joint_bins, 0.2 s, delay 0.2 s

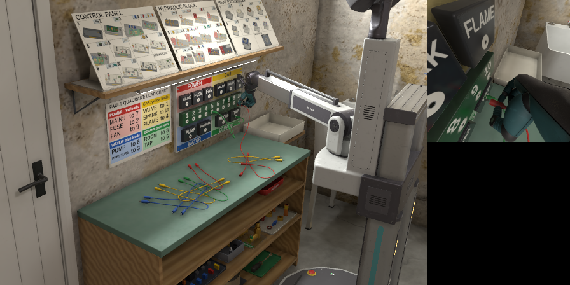R joints 29 92 259 -9 -65 82, 798 -408 218, 48 27 -83, -8 -93 -35, 0, tips 18 36 105, 19 58 104, 6 33 77, -8 29 70, -17 31 62. Torso joints 688. Base. Camera -435 1900 1027, 48 -79 -37, -85 -53 2

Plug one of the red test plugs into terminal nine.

127 128 133 128 128 129 0 128 128 128 128 128 128 128 128 128 128 128 128 128 128 128 128 128 128 128
